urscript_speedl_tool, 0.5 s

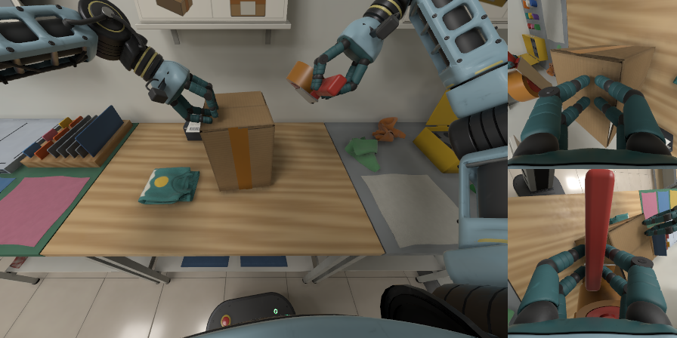R 158 173 393, -56 79 -24, -82 -50 28, 15, tips 19 -13 130, 19 18 131, -19 17 131, -19 -15 131. L -109 229 390, 66 74 8, -74 67 -9, 5, tips 19 10 131, 19 -11 131, -19 -11 132, -19 10 131. Base. Head -9 49. Camera 515, 0 75 66, 100 0 0

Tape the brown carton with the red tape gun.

speedl(in_tool([0.033, 0.031, -0.021, -0.16, 0.08, 0.08]), a=5) # right
rq_move(255) # right
set_thumb([0.000, 0.000, 0.000]) # right
set_index([0.000, 0.000, 0.000]) # right
set_middle([0.000, 0.000, 0.000]) # right
set_ring([0.000, 0.000, 0.000]) # right
speedl(in_tool([0.000, 0.000, 0.000, 0.00, 0.00, 0.00]), a=5) # left
rq_move(224) # left
set_thumb([-0.002, 0.001, 0.001]) # left
set_index([0.000, 0.000, 0.000]) # left
set_middle([0.000, 0.000, 0.000]) # left
set_ring([0.000, 0.000, 0.000]) # left
set_base([0.000, 0.000, 0.000])
set_head([0.00, 0.00])
